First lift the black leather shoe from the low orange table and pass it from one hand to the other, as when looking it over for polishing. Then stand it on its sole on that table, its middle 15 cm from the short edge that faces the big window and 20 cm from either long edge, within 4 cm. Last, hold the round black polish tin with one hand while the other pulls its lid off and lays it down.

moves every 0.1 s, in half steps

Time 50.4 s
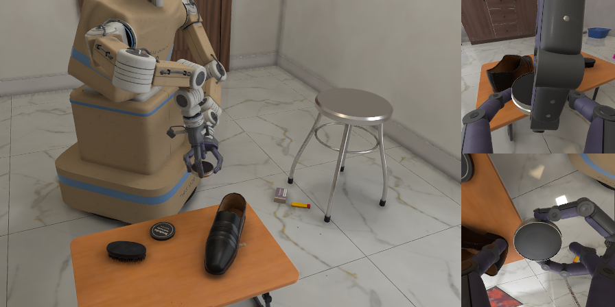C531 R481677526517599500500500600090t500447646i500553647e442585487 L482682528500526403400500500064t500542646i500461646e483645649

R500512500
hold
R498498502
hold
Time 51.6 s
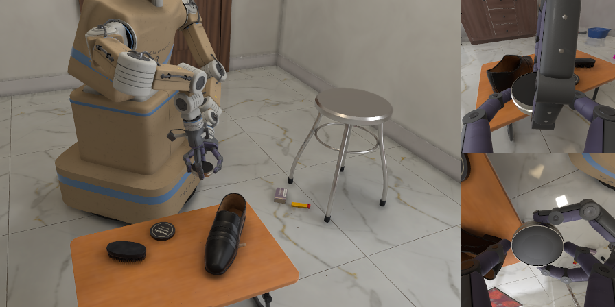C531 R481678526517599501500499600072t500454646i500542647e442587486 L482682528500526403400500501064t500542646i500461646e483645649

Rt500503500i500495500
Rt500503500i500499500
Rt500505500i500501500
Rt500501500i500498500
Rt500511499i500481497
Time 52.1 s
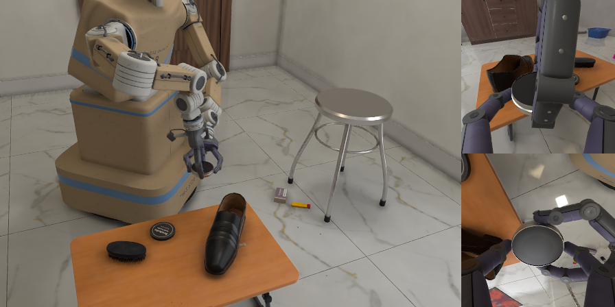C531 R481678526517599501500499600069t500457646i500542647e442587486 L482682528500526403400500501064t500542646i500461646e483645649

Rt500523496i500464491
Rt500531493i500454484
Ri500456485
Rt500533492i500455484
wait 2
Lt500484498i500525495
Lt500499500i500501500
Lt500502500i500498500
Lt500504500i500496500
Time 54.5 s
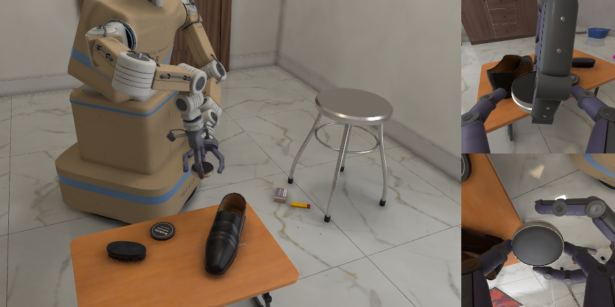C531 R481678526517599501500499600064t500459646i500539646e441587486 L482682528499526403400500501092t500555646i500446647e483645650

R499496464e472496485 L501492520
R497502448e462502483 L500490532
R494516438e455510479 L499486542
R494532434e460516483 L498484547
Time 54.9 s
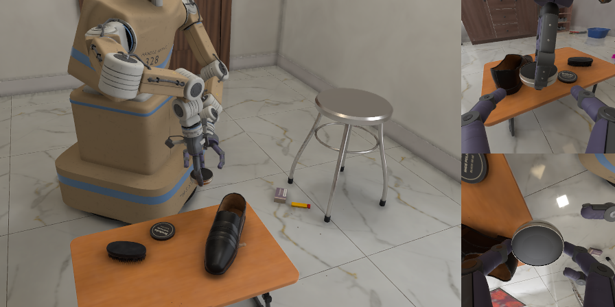C531 R481680515517599501500499600064t500459646i500539646e434587483 L482680534500526403400500500092t500555646i500446647e486647656

R493544432e464526486 L500484550
R493550432498500498500e466526488 L500482550
R492554435 L500484548
R490556441 L498484547
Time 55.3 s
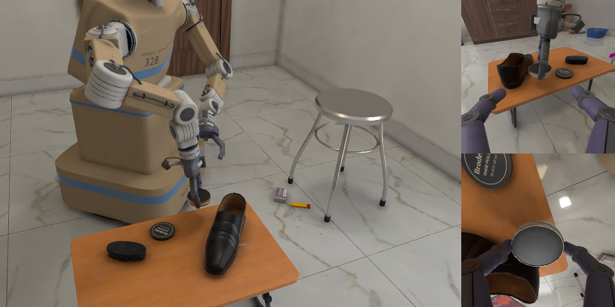C531 R480691501517599501500499600064t500459646i500539646e427592480 L482677544500526404400500500092t500555646i500446647e490649667

R494552450 L499486538
R495548464 L500490528
R497540476500500498500 L500492518
R498530488
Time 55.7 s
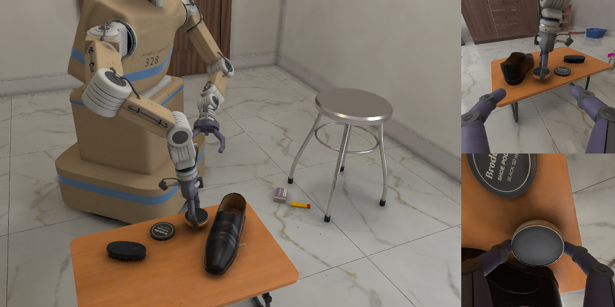C531 R479702493517598501500499600064t500459646i500539646e426597480 L482675550500526404400500500092t500555646i500446647e492649673

R499518496
R500508500
R498502500t500517497i500475495
Rt500499500i500499500
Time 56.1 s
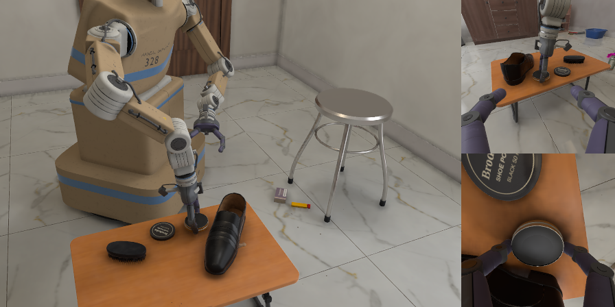C531 R479705492518598501500499600064t500458646i500539646e427599481 L482675550500526403400500501092t500555646i500446647e492649674

Rt500498500i500502500
Rt500496500i500504500
Rt500491500i500510500
Rt500490500i500512500
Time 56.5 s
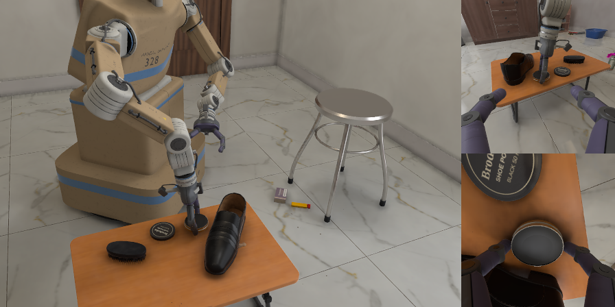C531 R479705492518598500500500600075t500453646i500544647e427599481 L482675550500526403400500501092t500555646i500446647e492649674

Rt500494500i500508500
Rt500499500i500503500
hold
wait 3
R500490502
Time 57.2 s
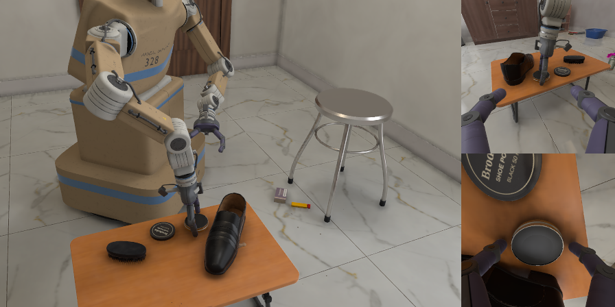C531 R479705492518598500500499600088t500447646i500552647e427599481 L482675550500526403400500501092t500555646i500446647e492649673

R500480500
R498464500
R494450501
R492432497
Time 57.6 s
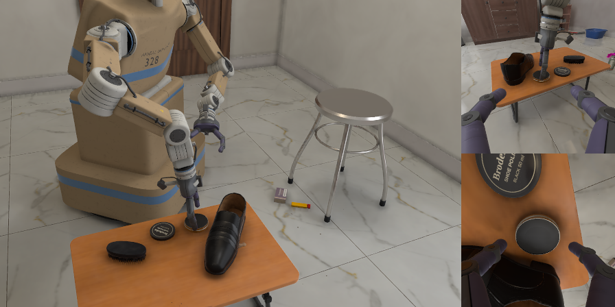C531 R478697492518598500500500600088t500447646i500552647e424596480 L482675550499526403400500501092t500555646i500446647e492649673

R487418496e471464492
R485406494e467458492
R483402494
R483410494
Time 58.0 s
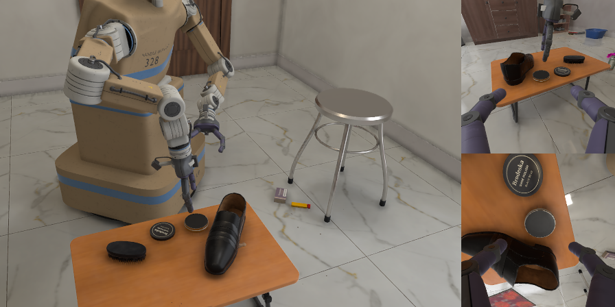C531 R475679490519598500500500600088t500447646i500552647e416588478 L482675550500526403400500501092t500555646i500446647e492650674

R483418496
R488438498
R492458499
R496478501
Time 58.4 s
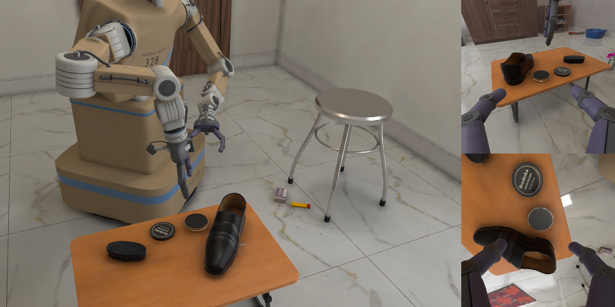C531 R473668490518598500500500600088t500447646i500552647e411585478 L482675550500526403400500501092t500555646i500446647e492650674

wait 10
R500496502
hold
hold
R500496500
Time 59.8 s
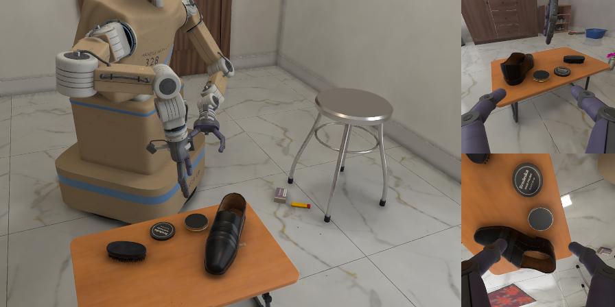C531 R473668490518598500500499600088t500447646i500552647e411585478 L482675550500526403400500501092t500555646i500446647e492650674

hold
hold
hold
hold
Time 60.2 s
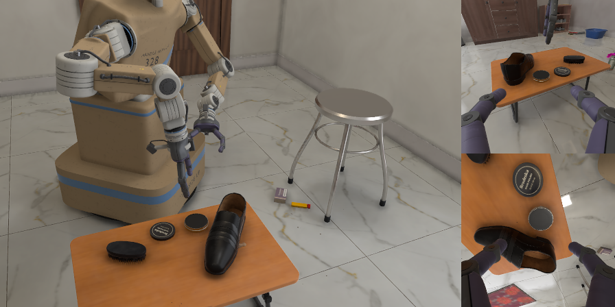C531 R473668490518598501500499600088t500447646i500552647e411585478 L482675550500526403400500501092t500555646i500446647e492650674

done
